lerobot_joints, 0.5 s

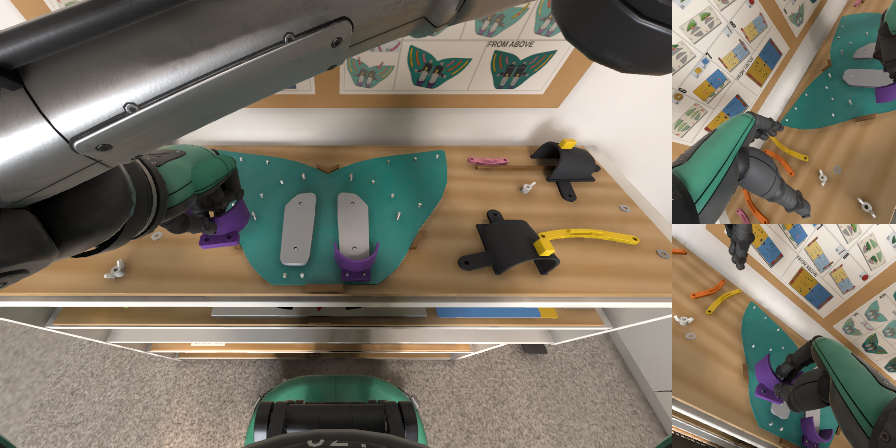R joints 126 -5 -91 112 73 -98 117, 345 152 151, 10 0 -99, 99 -1 10, 0, tips 14 40 124, 24 52 126, 6 55 125, -10 43 56, -22 42 51. L joints 26 61 24 121 85 -100 -6, 429 347 191, 0 1 -100, -85 53 0, 96, tips 15 12 123, 21 -106 124, 4 -106 125, -12 -107 122, -28 -104 102. Torso joints 179. Base. Head 0 43. Camera 171 -1 392, 58 0 -82, 0 -100 0
{"right_j1.pos": 126.0, "right_j2.pos": -5.0, "right_j3.pos": -90.6, "right_j4.pos": 112.3, "right_j5.pos": 73.0, "right_j6.pos": -98.3, "right_j7.pos": 116.8, "right_grip.pos": 0, "right_thumb_x.pos": 14.1, "right_thumb_y.pos": 39.8, "right_thumb_z.pos": 123.6, "right_index_x.pos": 24.1, "right_index_y.pos": 51.8, "right_index_z.pos": 125.7, "right_middle_x.pos": 6.3, "right_middle_y.pos": 54.6, "right_middle_z.pos": 125.0, "right_ring_x.pos": -10.0, "right_ring_y.pos": 42.7, "right_ring_z.pos": 55.7, "right_little_x.pos": -21.9, "right_little_y.pos": 41.9, "right_little_z.pos": 51.1, "left_j1.pos": 25.6, "left_j2.pos": 61.3, "left_j3.pos": 24.2, "left_j4.pos": 121.0, "left_j5.pos": 85.4, "left_j6.pos": -99.6, "left_j7.pos": -5.7, "left_grip.pos": 100, "left_thumb_x.pos": 15.1, "left_thumb_y.pos": 12.0, "left_thumb_z.pos": 123.1, "left_index_x.pos": 21.1, "left_index_y.pos": -105.7, "left_index_z.pos": 124.2, "left_middle_x.pos": 4.0, "left_middle_y.pos": -106.2, "left_middle_z.pos": 125.3, "left_ring_x.pos": -12.5, "left_ring_y.pos": -106.9, "left_ring_z.pos": 121.5, "left_little_x.pos": -28.1, "left_little_y.pos": -104.4, "left_little_z.pos": 102.2, "t1.pos": 179.3, "forward.pos": 0.0, "left.pos": 0.0, "turn_left.pos": 0.0, "pan.pos": 0.0, "tilt.pos": 42.9}

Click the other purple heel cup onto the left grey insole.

{"right_j1.pos": 126.0, "right_j2.pos": -5.6, "right_j3.pos": -90.6, "right_j4.pos": 111.7, "right_j5.pos": 73.0, "right_j6.pos": -98.3, "right_j7.pos": 116.6, "right_grip.pos": 0, "right_thumb_x.pos": 23.1, "right_thumb_y.pos": 83.0, "right_thumb_z.pos": 95.5, "right_index_x.pos": 17.2, "right_index_y.pos": 27.5, "right_index_z.pos": 112.6, "right_middle_x.pos": 4.3, "right_middle_y.pos": 31.6, "right_middle_z.pos": 110.1, "right_ring_x.pos": -10.1, "right_ring_y.pos": 42.9, "right_ring_z.pos": 55.3, "right_little_x.pos": -21.5, "right_little_y.pos": 41.9, "right_little_z.pos": 51.1, "left_j1.pos": 25.3, "left_j2.pos": 61.0, "left_j3.pos": 24.7, "left_j4.pos": 120.7, "left_j5.pos": 85.4, "left_j6.pos": -99.7, "left_j7.pos": -6.2, "left_grip.pos": 100, "left_thumb_x.pos": 15.1, "left_thumb_y.pos": 12.0, "left_thumb_z.pos": 123.1, "left_index_x.pos": 21.1, "left_index_y.pos": -105.7, "left_index_z.pos": 124.2, "left_middle_x.pos": 4.0, "left_middle_y.pos": -106.2, "left_middle_z.pos": 125.3, "left_ring_x.pos": -12.5, "left_ring_y.pos": -106.9, "left_ring_z.pos": 121.5, "left_little_x.pos": -28.1, "left_little_y.pos": -104.4, "left_little_z.pos": 102.2, "t1.pos": 179.4, "forward.pos": 1.0, "left.pos": -77.1, "turn_left.pos": -0.1, "pan.pos": 0.0, "tilt.pos": 42.7}
